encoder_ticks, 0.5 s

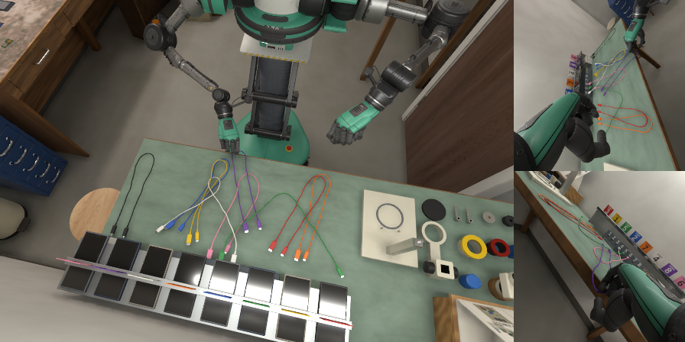R joints 30 53 -68 120 -12 -42 64, 442 -82 -15, 36 10 -93, 82 43 37, 4, tips 18 33 107, 18 60 108, 7 44 74, -10 40 66, -21 39 59. L joints 88 85 -76 119 97 -54 -40, 480 286 232, 34 16 -93, -42 91 0, 14, tips 17 -26 106, 17 -67 108, 7 -44 74, -10 -40 66, -22 -39 60. Torso joints 264. Base. Camera 927 113 909, -41 -9 -91, -20 98 0
2392,2650,1277,3409,1907,1567,2780,4,18,33,107,18,60,108,7,44,74,-10,40,66,-21,39,59,3054,3019,1180,3397,3151,1439,1589,14,17,-26,106,17,-67,108,7,-44,74,-10,-40,66,-22,-39,60,264,0,0,2048

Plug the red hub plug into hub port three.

2323,2643,1315,3383,1723,1639,2915,0,18,37,107,20,51,108,7,44,74,-10,40,66,-21,40,59,3054,3019,1179,3397,3151,1439,1589,14,17,-25,107,17,-67,108,6,-43,74,-10,-40,66,-21,-39,59,265,0,0,2048
